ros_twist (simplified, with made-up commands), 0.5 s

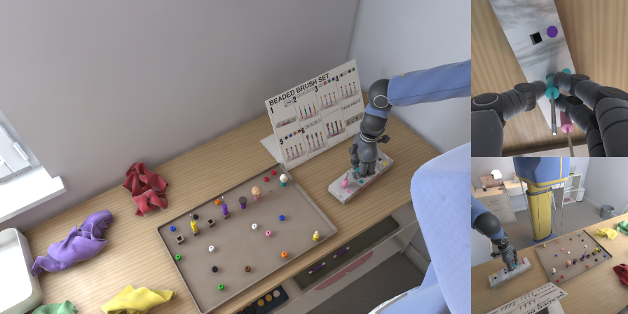R 540 -609 84, 1 1 -100, -90 43 0, 5, tips 0 -15 176, 15 13 178, -15 11 177. Base. Camera 133 215 1258, 50 -36 -79, -64 -77 -6

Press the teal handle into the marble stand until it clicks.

twist: {linear: {x: -0.002, y: 0.001, z: -0.038}, angular: {x: 0.00, y: 0.00, z: 0.00}}
gripper: {position: 0.000}
thumb: {thumb_x: 0.000, thumb_y: 0.028, thumb_z: -0.016}
index: {index_x: 0.000, index_y: -0.023, index_z: -0.012}
middle: {middle_x: 0.000, middle_y: -0.022, middle_z: -0.010}
cmd_vel: {linear: {x: 0.000, y: 0.000}, angular: {z: 0.000}}
